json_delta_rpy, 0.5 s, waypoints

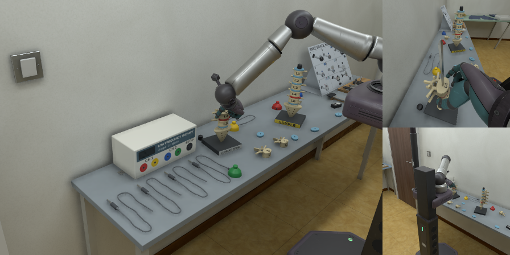R 582 257 157, 56 -12 -82, -21 -98 0, 43, tips 15 7 124, 15 86 125, 6 43 74, -10 40 65, -21 39 59. Base. Camera -308 1357 817, 62 -63 -46, -70 -72 4

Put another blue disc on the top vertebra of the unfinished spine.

{"arm": {"position": {"x": -70.9, "y": 15.1, "z": 34.7}, "grip": 0.44, "thumb": {"thumb_x": 0.0, "thumb_y": -0.6, "thumb_z": 0.0}, "index": {"index_x": 0.0, "index_y": -0.2, "index_z": 0.0}, "middle": {"middle_x": 0.0, "middle_y": 0.4, "middle_z": -0.4}, "ring": {"ring_x": 0.2, "ring_y": -0.3, "ring_z": 1.1}, "little": {"little_x": -0.1, "little_y": -0.1, "little_z": 1.0}}, "base": {"forward": 0.0, "left": -0.1, "turn_left": 0.0}}
